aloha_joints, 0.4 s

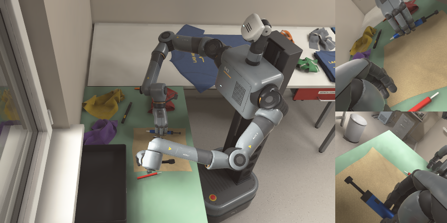R joints 42 70 -59 111 -90 43 154, 447 -89 835, 0 1 -100, 39 92 1, 15, tips 17 28 124, 25 61 125, 6 59 125, -13 57 121. L joints 52 29 -33 72 84 -87 -64, 622 84 856, 1 0 -100, 18 98 0, 32, tips 17 -22 124, 26 -71 124, 6 -71 124, -15 -71 121. Torso joints 609. Base. Camera 1052 847 2133, -39 -58 -72, -87 48 8
[0.903, 0.507, -0.568, 1.261, 1.466, -1.524, -1.116, 0.33, 0.017, -0.022, 0.124, 0.026, -0.071, 0.124, 0.006, -0.071, 0.124, -0.015, -0.071, 0.121, 0.739, 1.225, -1.030, 1.939, -1.579, 0.746, 2.680, 0.16, 0.017, 0.028, 0.124, 0.025, 0.061, 0.125, 0.006, 0.059, 0.125, -0.013, 0.057, 0.121, 0.609, 0.000, 0.000, 0.000]

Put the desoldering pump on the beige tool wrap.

[0.902, 0.507, -0.568, 1.262, 1.466, -1.524, -1.115, 0.33, 0.017, -0.022, 0.124, 0.026, -0.071, 0.124, 0.006, -0.072, 0.125, -0.015, -0.072, 0.121, 0.800, 1.060, -1.073, 1.814, -1.669, 0.761, 2.747, 0.01, 0.018, 0.042, 0.120, 0.024, 0.053, 0.122, 0.006, 0.054, 0.123, -0.014, 0.055, 0.120, 0.609, 0.000, 0.000, 0.000]
